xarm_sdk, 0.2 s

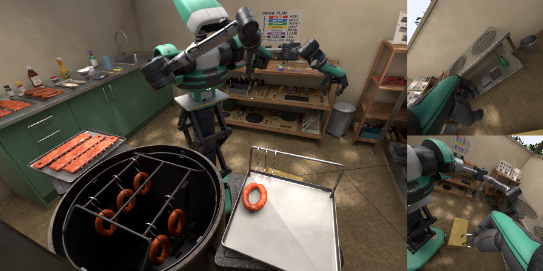R 398 -23 1314, -20 -3 -98, -20 98 1, 0, tips 14 42 124, 16 53 126, 6 45 66, -10 41 59, -21 41 54. L 539 327 1192, 3 18 -98, -76 -64 -14, 31, tips 15 -24 125, 24 -70 125, 6 -70 125, -10 -40 66, -21 -39 60. Base. Camera 973 -563 1566, -72 40 -56, 52 85 -6
right.set_servo_cartesian([398.4, -22.6, 1314.3, 179.6, -11.5, -168.7])
right.set_gripper_position(0)
right.move_thumb(14.1, 42.5, 124.4)
right.move_index(16.4, 52.5, 125.7)
right.move_middle(6.4, 44.6, 66.3)
right.move_ring(-9.9, 41.5, 59.3)
right.move_little(-21.1, 40.6, 53.6)
left.set_servo_cartesian([539.5, 327.1, 1191.7, -172.0, 6.8, -49.0])
left.set_gripper_position(277)
left.move_thumb(15.0, -23.8, 124.5)
left.move_index(23.7, -70.2, 125.4)
left.move_middle(6.2, -70.1, 125.2)
left.move_ring(-9.8, -39.9, 66.3)
left.move_little(-21.1, -39.4, 59.6)
base.move(0.0, 0.0, 0.0)

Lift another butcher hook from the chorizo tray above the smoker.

right.set_servo_cartesian([398.6, -24.3, 1314.4, 179.5, -11.4, -168.7])
right.move_thumb(16.0, 48.8, 122.3)
right.move_index(17.3, 46.7, 123.4)
right.move_middle(6.4, 44.4, 65.6)
right.move_ring(-10.0, 41.3, 59.3)
right.move_little(-20.7, 40.7, 53.6)
left.set_servo_cartesian([539.6, 325.2, 1191.9, -171.9, 6.9, -49.1])
left.set_gripper_position(276)
left.move_thumb(14.9, -23.4, 124.5)
left.move_index(23.7, -71.0, 125.4)
left.move_little(-20.8, -39.5, 59.6)
base.move(0.6, -1.1, -4.0)
